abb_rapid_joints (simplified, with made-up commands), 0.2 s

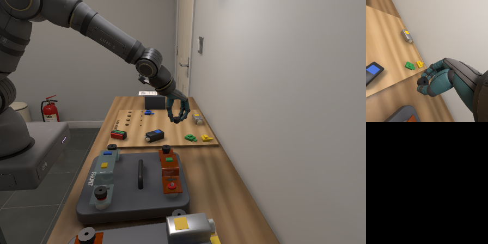R joints -10 24 -9 98 36 28 -50, 567 70 138, -1 -1 -100, 91 41 -1, 20, tips 13 22 105, 20 54 105, 5 55 105. Torso joints 577. Base. Camera 478 -611 424, 15 90 -40, 99 -14 5
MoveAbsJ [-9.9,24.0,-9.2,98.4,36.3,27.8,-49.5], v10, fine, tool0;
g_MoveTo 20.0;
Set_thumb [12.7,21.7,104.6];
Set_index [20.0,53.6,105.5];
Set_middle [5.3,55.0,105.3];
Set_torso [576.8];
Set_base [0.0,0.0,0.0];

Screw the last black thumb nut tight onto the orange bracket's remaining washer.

MoveAbsJ [10.2,29.0,-3.2,90.9,45.6,48.8,-86.2], v500, fine, tool0;
g_MoveTo 5.2;
Set_thumb [13.8,34.2,101.6];
Set_index [19.0,47.0,103.7];
Set_middle [5.1,49.2,103.4];
Set_base [0.0,-0.1,0.0];
